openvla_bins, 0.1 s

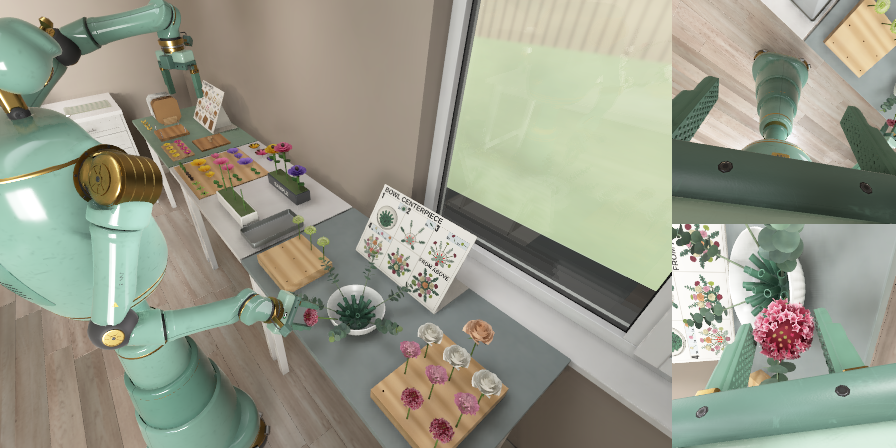R -76 272 1022, 70 30 64, -35 93 -5, 53. L -480 -421 1109, 3 80 60, 90 24 -37, 110. Base. Camera 1816, -3 -79 -61

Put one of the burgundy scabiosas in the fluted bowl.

131 128 131 128 128 128 99 128 128 128 128 128 128 255 128 128 128
